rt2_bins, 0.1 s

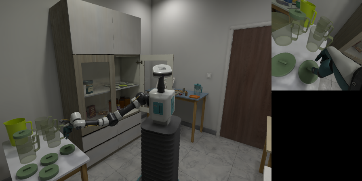R 504 -674 914, 24 -7 -97, -28 -96 0, 13, tips 15 27 124, 15 67 125, 7 44 74, -10 41 66, -22 39 60. Base. Camera 1171 362 1558, -86 -46 -23, -47 88 -1

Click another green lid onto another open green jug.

0 128 128 112 128 128 128 220 128 128 128 128 128 128 128 128 128 128 128 128 128 128 128 128 128 128
